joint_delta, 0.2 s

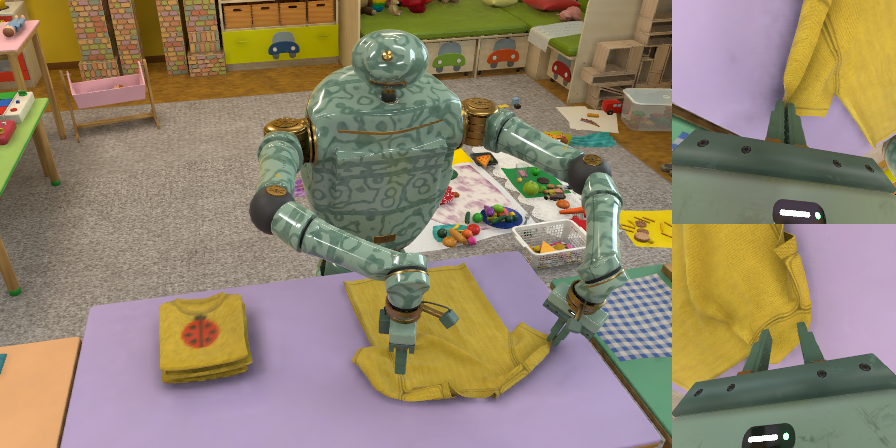R joints 110 19 -102 72 125 -96 12, 631 -114 807, 0 0 -100, 93 -36 0, 36. L joints 103 33 -99 64 137 -103 5, 614 236 767, -22 -15 -97, -80 -53 26, 3. Torso joints 169. Base. Camera 1423 -425 1683, -81 19 -55, 23 97 -1

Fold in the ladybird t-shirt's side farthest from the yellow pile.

R512527485541500513580500 L500500500500500500500497
